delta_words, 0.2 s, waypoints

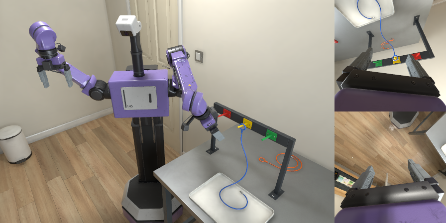R -488 375 906, 0 100 0, 100 0 0, 94. L 183 555 787, 51 81 30, -23 -21 95, 94. Base. Camera 928, -2 51 86, 100 4 0

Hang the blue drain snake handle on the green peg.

R right 0 L right 74 up 3 away 39 tipnear 5 ccw 17 tipright 11 B500500500
